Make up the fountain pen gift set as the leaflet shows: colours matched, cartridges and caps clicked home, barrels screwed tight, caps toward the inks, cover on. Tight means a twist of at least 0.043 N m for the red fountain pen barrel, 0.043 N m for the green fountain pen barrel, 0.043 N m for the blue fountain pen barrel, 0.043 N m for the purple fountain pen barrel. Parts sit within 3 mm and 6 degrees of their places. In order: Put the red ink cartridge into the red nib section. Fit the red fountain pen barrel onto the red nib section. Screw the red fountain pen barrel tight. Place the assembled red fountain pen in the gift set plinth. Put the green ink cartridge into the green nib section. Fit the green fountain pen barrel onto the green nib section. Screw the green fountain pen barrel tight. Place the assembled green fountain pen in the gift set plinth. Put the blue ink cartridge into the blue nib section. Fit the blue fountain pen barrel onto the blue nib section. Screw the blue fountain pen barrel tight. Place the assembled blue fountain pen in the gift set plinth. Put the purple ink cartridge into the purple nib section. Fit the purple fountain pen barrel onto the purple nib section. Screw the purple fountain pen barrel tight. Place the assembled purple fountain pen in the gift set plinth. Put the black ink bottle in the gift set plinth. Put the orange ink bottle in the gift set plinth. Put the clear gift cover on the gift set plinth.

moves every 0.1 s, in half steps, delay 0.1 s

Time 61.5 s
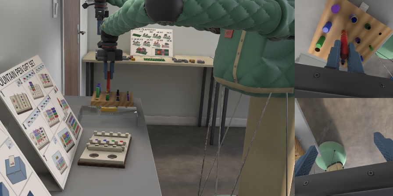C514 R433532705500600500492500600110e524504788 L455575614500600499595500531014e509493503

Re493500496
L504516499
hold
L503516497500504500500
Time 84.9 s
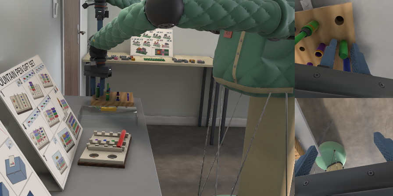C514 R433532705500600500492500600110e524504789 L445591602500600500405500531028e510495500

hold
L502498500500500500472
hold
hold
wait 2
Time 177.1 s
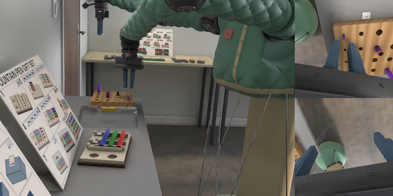C514 R433532705500600500492500600110e524505788 L479579593500600500403500524017e522483481

L502514500
L502530500
L502540500e488528511
L502544500e488532511
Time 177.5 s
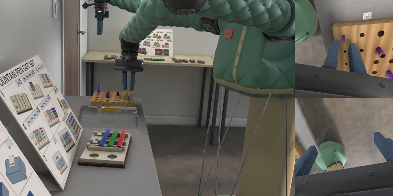C514 R433532705500600500492500600110e524505788 L479584594501600500403501524020e521487482

L502540500e489528513
L504530499e492524508
L502514500
hold
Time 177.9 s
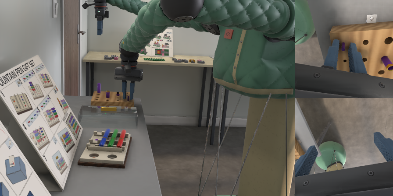C514 R433532705500600500492500600110e524505788 L479592594501600500403501524020e520490483

hold
hold
L504498499500500500480
hold
hold
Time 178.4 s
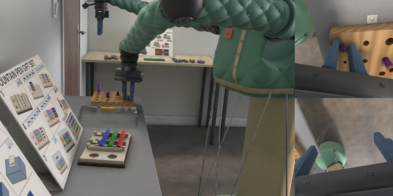C514 R433532705500600500492500600110e524505788 L479592594501600500403501524014e520491483

hold
L502494500
L502486500
L502472500
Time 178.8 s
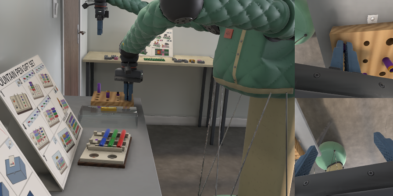C514 R433532705500600500492500600110e524505788 L479592594501600500403501524005e520490483

L500454502
L498442507
L488450526e487480524
L476466545e472490548
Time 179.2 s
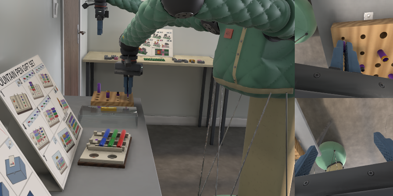C514 R433532705500600500492500600110e524505789 L478582595500600500403500524005e520485484

L463484562e460504567
L457494572e456514576
L464504564
L473508552
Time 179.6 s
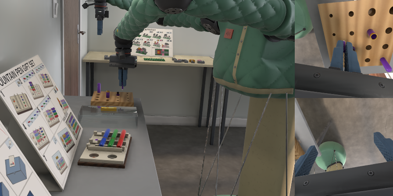C514 R433533705500600500492500600110e524505788 L470580609501600499403501524005e512486498

L485508530
L496508511
L500504502
hold
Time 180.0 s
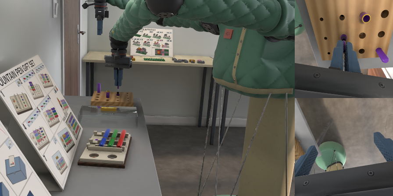C514 R433532705500600500492500600110e524505788 L467582615501600500403501524005e510488502

hold
hold
L504500499
L504502499500500502500
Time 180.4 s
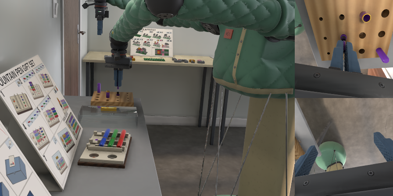C514 R433532705500600500492500600110e524505788 L466582615501600500403501524005e510488502

L504508499
L501514498
L502518500
L502520500
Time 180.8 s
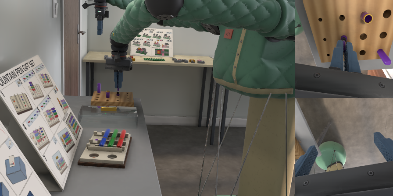C514 R433532705500600500492500600110e524505788 L466585615500600500403500524005e510490503

L502520500e494516510
L502520500e494518510
L502516500e496516507
Le495514512
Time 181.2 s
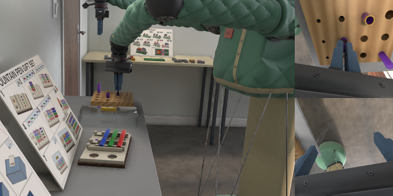C514 R433532705500600500492500600110e524504788 L466587615500600500403500524005e509491503

hold
hold
L504502499
L504490499
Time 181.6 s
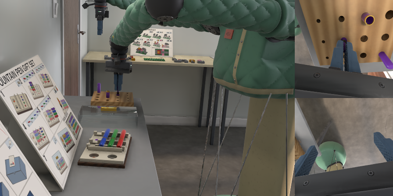C514 R433532705500600500492500600110e524505788 L466587615500600500403500524005e509491503

L504464499
L503432497
L501410496e506456499
L498408492e506454501
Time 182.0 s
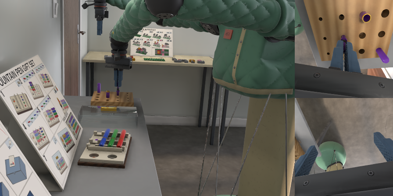C514 R433532705500600500492500600110e524505788 L466580615500600500403500524005e510487502

L485426479
L470456462
L459480450
L462502452
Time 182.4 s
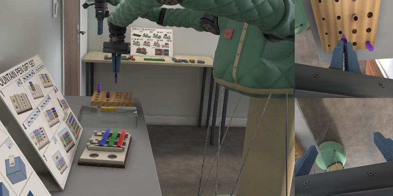C514 R433532705500600500492500600110e524505788 L461565609500600500403500524005e514479496

L474510467
L490508486
L499502496
hold
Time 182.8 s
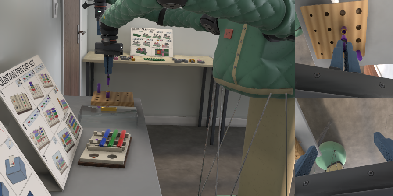C514 R433532705500600500492500600110e524505788 L456567603500600500403500524005e515481495

hold
hold
L501502498
L501506498
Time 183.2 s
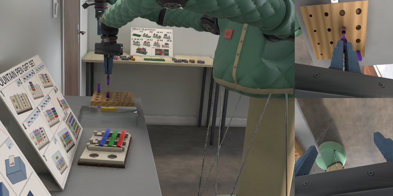C514 R433532705500600500492500600110e524505788 L456567603500600500403500524005e515481495

L504516499
L504526499e491518513
L504534499
L502538500
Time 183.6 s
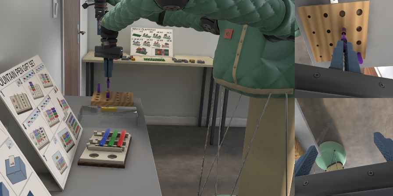C514 R433532705500600500492500600110e524505788 L456572603500600500403500524005e514484495

L502534500
L502526500
L504522499
L504516499
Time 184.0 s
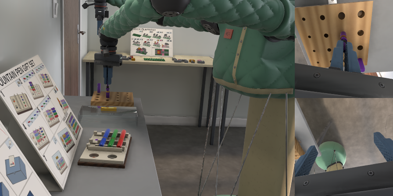C514 R433532705500600500492500600110e524505788 L456579603500600500403500524005e513488495

L504512499
hold
L503510497
L503506497
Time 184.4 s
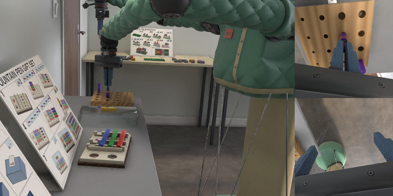C514 R433532705500600500492500600110e524505788 L456580603500600500403500524005e513488496

L503502497
L504498499
L504496499
hold
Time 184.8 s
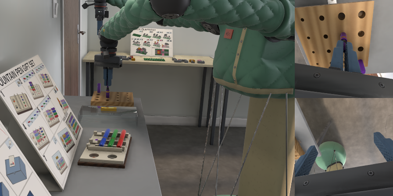C514 R433532705500600500492500600110e524505788 L456580603500600500403500524005e513488495

hold
L504498499500500500522
hold
hold
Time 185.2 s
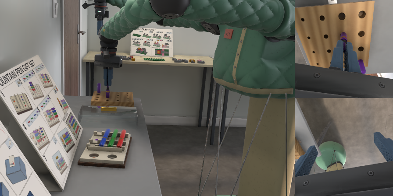C514 R433532705500600500492500600110e524505788 L456580603500600500403500524022e513488495

hold
L502490500
L502482500e496494509
L500470502e495486514
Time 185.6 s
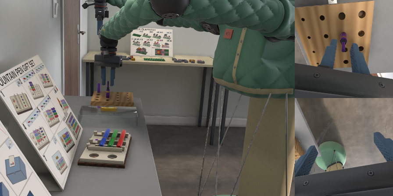C514 R433532705500600500492500600110e524505788 L456578603500600500403500524027e513487495

L496460511
L488460526
L474472547
L463486562
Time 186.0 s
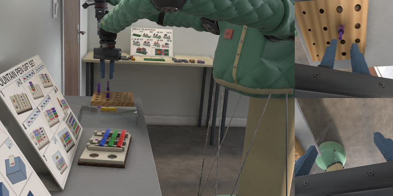C514 R433532705500600500492500600110e524505788 L454572607500600500403500524027e513484498

L459496571e464520583
L464506566e468522580
L475518549e476524563
L486522528
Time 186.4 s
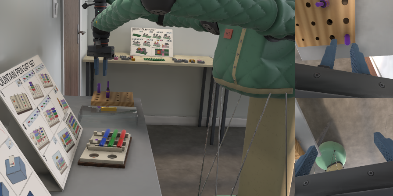C514 R433533705500600500492500600110e524505788 L445573622501600500403501524027e506486512

L494520510
L500514502
hold
hold
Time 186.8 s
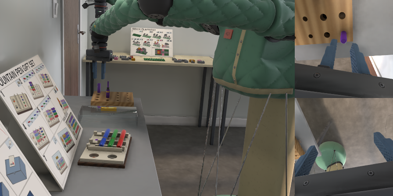C514 R433532705500600500492500600110e524505788 L444577624500600500403500524027e505489517

hold
L504504499
L504514499
L501530498
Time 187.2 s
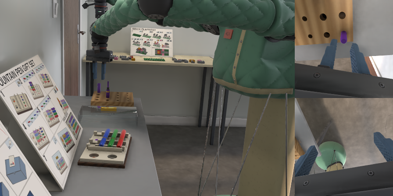C514 R433532705500600500492500600110e524505788 L444578624500600500403500524027e504489517

L501542498
L502548500
L502542500e493530520
L504530499
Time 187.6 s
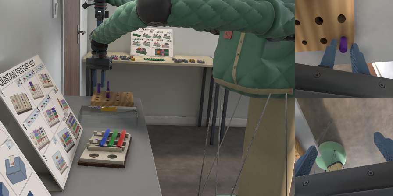C514 R433532705500600500492500600110e524505788 L444589624500600500403500524027e504496518

L504512499
hold
hold
hold
L502498500500500500473
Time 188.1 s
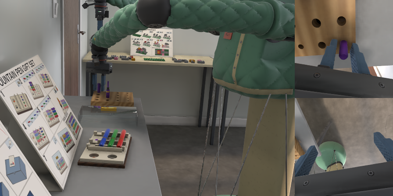C514 R433532705500600500492500600110e524505788 L444591624500600500403500524027e504497519

hold
hold
hold
L504490499
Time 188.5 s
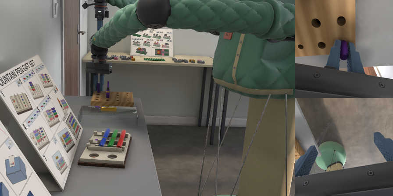C514 R433532705500600500492500600110e524505788 L444591624500600500403500524014e503497519

L504480499
L502460500
L502438500
L504414499e501464504
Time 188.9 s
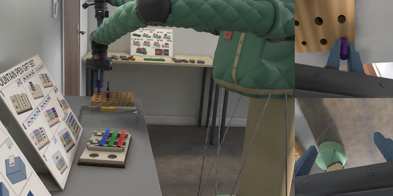C514 R433532705500600500492500600110e524505788 L444583624500600500403500524014e504493518

L503398497e504452501
L507400488500494500500e507454494
L520424473500484500500e511468479
L530446452500474500500e517474461
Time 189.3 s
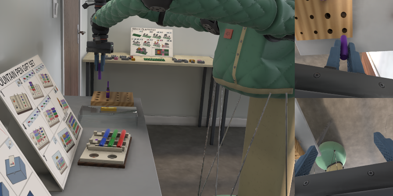C514 R433532705500600500492500600110e524505788 L445564622500600500402500518014e507481513

L541474431500464500500e525480443
L546492425500460500500e527488440
L543504432500462498500e524496447
L532506451500472498500
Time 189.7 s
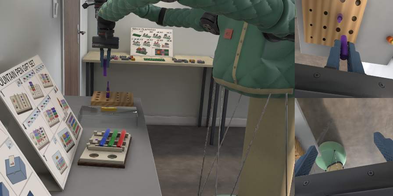C514 R433532705500600500492500600110e524505788 L454561607500600500400500490014e514476499

L518506473500484500500
L509504487500494500500
L505500495
hold
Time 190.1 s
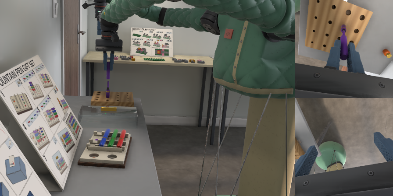C514 R433532705500600500492500600110e524505789 L456563603500600500401500483014e515476495

hold
hold
L504504499
L504512499
